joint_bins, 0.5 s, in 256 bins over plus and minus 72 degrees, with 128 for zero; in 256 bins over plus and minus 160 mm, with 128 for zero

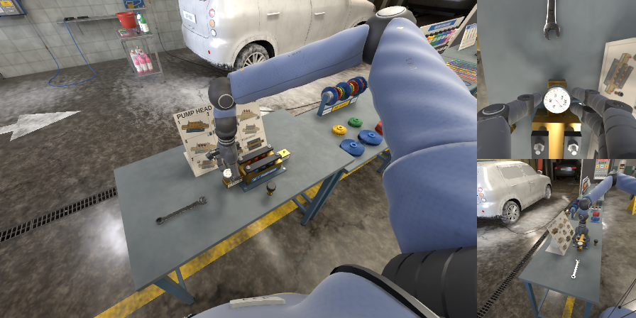R joints 102 33 -112 121 -72 1 162, 628 -113 87, 0 0 -100, 97 24 0, 52, tips 0 -38 176, 15 37 178, -15 36 178. Torso joints 722. Base. Head -15 46. Camera 135 -26 698, 67 -18 -72, -26 -97 0

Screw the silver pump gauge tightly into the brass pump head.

132 127 123 128 133 130 49 88 128 128 128 128 128 128 128 128 128 125 128 128 128 128 128
